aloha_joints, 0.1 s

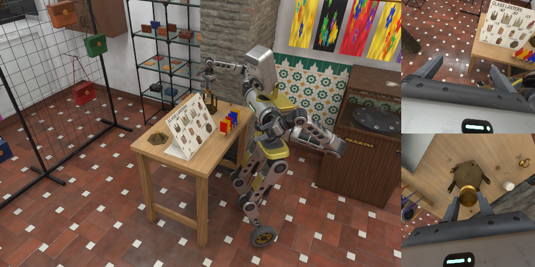R joints 87 110 -74 102 -86 102 -26, 243 -564 208, 0 0 -100, 32 -95 0, 41. L joints 93 133 -39 131 -34 81 -22, 205 335 406, 66 -41 -63, -58 -81 -9, 110. Torso joints 429. Base. Camera 713 1359 1223, -17 -79 -59, -98 21 -1
[1.631, 2.330, -0.679, 2.289, -0.596, 1.407, -0.388, 1.00, 1.519, 1.921, -1.292, 1.783, -1.503, 1.788, -0.451, 0.37, 0.429, 0.000, 0.000, 0.000]

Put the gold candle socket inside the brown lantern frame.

[1.631, 2.330, -0.680, 2.289, -0.595, 1.407, -0.388, 1.00, 1.509, 1.926, -1.316, 1.785, -1.507, 1.755, -0.455, 0.28, 0.429, 0.000, 0.000, 0.000]
